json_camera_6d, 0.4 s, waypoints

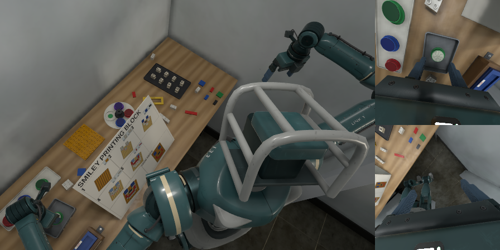R 350 -189 912, -15 43 89, 92 -27 29, 110. L -502 332 857, -15 42 89, 90 43 -5, 56. Base. Camera 1061, 15 -43 -89
{"right": {"position": [0.350, -0.189, 0.912], "rotation": [-0.367, -0.861, 0.352, 0.918, -0.274, 0.286], "gripper": 0.110}, "left": {"position": [-0.502, 0.332, 0.857], "rotation": [0.405, -0.798, 0.446, 0.902, 0.429, -0.053], "gripper": 0.056}, "base": [0.000, 0.000, 0.000]}

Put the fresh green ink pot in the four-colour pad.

{"right": {"position": [0.350, -0.189, 0.912], "rotation": [-0.367, -0.861, 0.351, 0.918, -0.274, 0.286], "gripper": 0.110}, "left": {"position": [-0.531, 0.264, 0.846], "rotation": [0.701, -0.593, 0.397, 0.698, 0.685, -0.209], "gripper": 0.056}, "base": [0.000, 0.000, 0.000]}
